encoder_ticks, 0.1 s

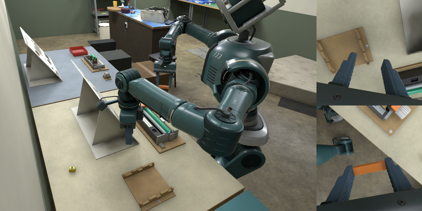R joints 104 42 -102 126 -82 77 169, 341 -110 139, -1 10 -99, 100 5 -1, 53. L joints 106 75 -100 112 -84 93 -133, 400 358 168, 0 -1 -100, 18 -98 1, 44. Torso joints 356. Base. Camera 239 926 657, 10 -84 -53, -99 -15 5
3226,2531,893,3486,1118,2921,3973,53,3249,2899,914,3321,1091,3108,538,44,356,0,0,2048

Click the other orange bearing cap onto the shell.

3198,2419,916,3458,1112,2895,3961,43,3249,2899,915,3320,1092,3108,537,44,356,0,0,2048
